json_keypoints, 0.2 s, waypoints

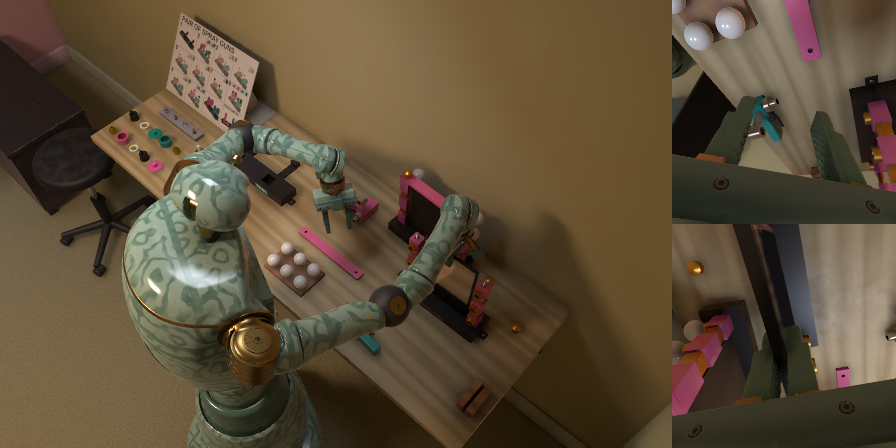R 616 -95 239, 0 0 -100, -92 -39 0, 7. L 405 155 201, -7 -37 -93, 98 -19 0, 49. Base. Camera 26 -815 1641, 21 55 -81, 92 -40 -3
{"right": {"points": [615.7, -94.5, 359.0, 628.2, -89.7, 239.0, 603.0, -100.3, 239.1]}, "left": {"points": [413.4, 199.0, 311.7, 438.8, 147.9, 200.6, 370.7, 161.1, 200.6]}, "base": [0.0, 0.0, 0.000]}

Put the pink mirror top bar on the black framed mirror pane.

{"right": {"points": [615.8, -94.6, 360.2, 625.0, -91.3, 240.2, 606.6, -99.0, 240.2]}, "left": {"points": [392.4, 228.4, 277.2, 424.9, 175.5, 168.9, 355.6, 178.5, 168.8]}, "base": [0.0, 0.1, 0.000]}
